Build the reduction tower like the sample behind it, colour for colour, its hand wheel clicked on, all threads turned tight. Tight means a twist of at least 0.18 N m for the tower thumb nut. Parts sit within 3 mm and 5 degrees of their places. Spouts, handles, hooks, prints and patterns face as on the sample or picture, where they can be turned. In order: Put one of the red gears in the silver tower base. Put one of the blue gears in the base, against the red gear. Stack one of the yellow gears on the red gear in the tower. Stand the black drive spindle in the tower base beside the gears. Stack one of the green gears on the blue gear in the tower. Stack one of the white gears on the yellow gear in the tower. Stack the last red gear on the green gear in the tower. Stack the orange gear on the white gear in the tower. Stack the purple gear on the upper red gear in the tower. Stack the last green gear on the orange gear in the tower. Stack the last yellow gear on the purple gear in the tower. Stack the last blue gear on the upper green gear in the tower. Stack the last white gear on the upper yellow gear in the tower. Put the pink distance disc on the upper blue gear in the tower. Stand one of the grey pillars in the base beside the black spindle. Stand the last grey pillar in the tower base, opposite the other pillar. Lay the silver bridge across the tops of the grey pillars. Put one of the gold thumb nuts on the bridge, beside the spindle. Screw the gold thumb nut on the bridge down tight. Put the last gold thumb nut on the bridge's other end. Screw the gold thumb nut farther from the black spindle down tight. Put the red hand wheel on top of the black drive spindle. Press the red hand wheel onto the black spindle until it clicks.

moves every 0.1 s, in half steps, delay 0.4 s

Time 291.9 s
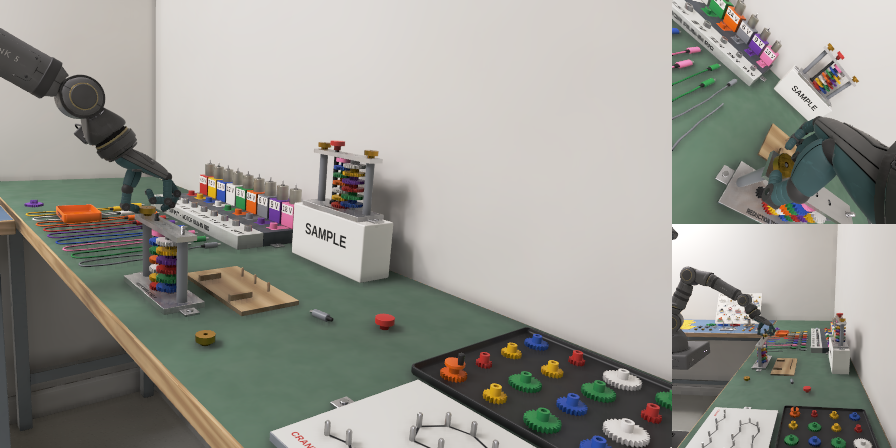C513 R424553488500600500589500546021t513516591i514563591m506536562e341475435

Rt502519494i502488493m500500497
Rt503523491i504483491
Ri503484492m500500497
Ri503483491m500500497
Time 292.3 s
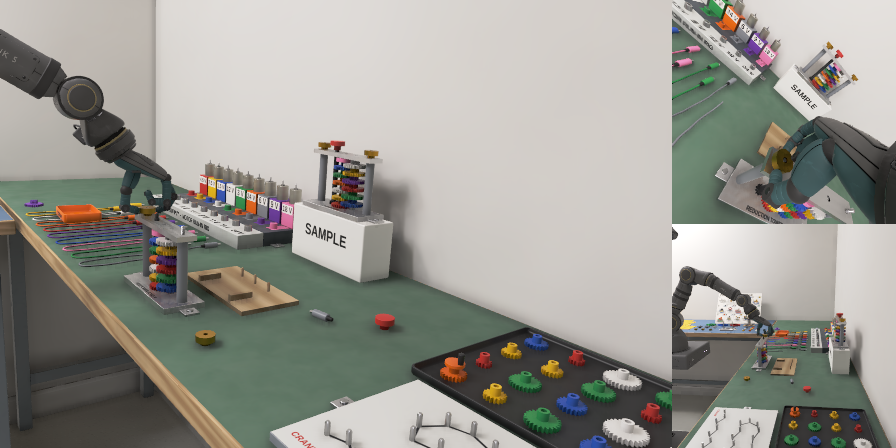C513 R424553487500600501589500546016t513518590i514556591m506536562e341475434

hold
Rm500500497
hold
R500500504499502502500
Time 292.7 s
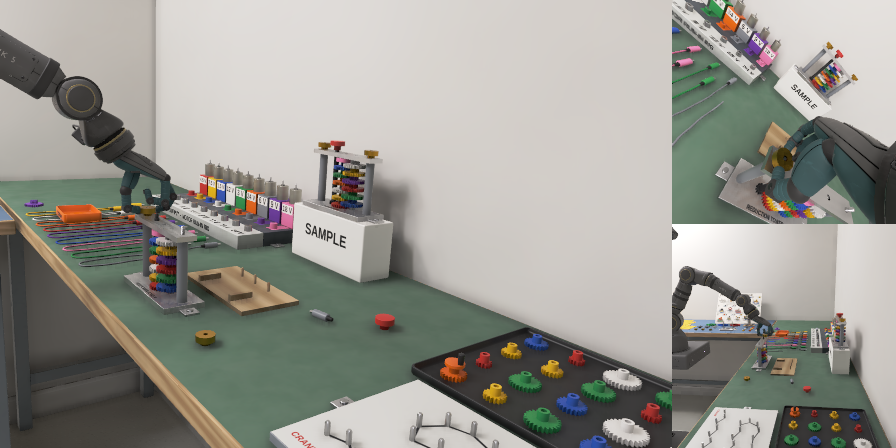C513 R424553486500600501589500546011t513522590i515556590m506537558e341475434

R500500504499512502500m500501498
R500500504499526502500
R501500503500544500500
R503500504500558500500t506518491
